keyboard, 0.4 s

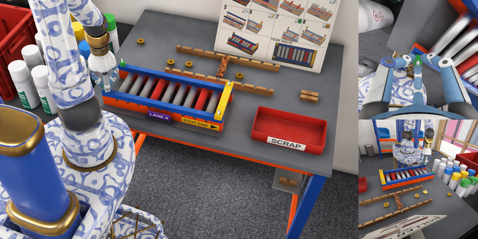R -256 982 1023, -1 100 0, 97 1 -23, 14, tips 0 -15 146, 12 7 146, -14 7 146. Base. Camera 1077, -1 75 66, 100 1 0

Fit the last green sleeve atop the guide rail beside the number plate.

> f9 x14 thumb -1 0 0 index -1 -1 -1
